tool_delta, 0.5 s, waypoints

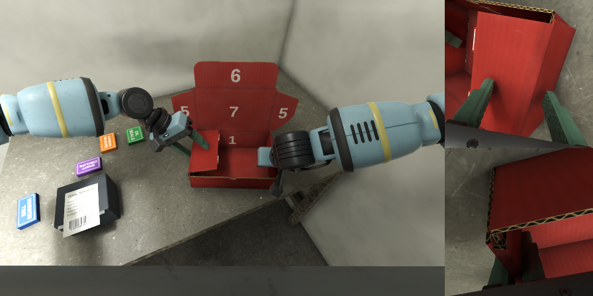R 148 511 346, 1 89 47, -100 0 3, 9. L -78 465 361, 60 80 -1, -80 60 3, 60. Base. Head 0 52. Camera 547, 0 79 62, 100 0 0

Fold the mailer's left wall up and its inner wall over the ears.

R500501500499500500496 L500512525466498502488 B500500500 E500499
